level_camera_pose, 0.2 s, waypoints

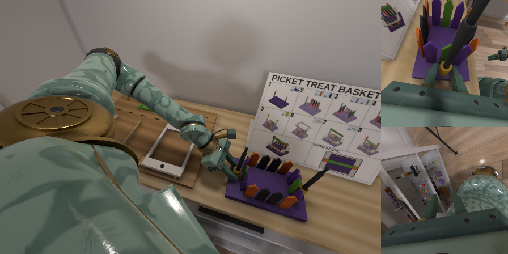R 240 832 -274, 21 76 62, -37 65 -67, 34. L 147 501 269, 67 67 -31, -42 0 -91, 33. Base. Head 54 47. Camera 1370, 0 73 69, 100 0 0
R560708182521576562463565433034 L537625317567567469458500409033 B500500500 E500500

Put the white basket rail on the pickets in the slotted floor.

L532621320567567469458500409033
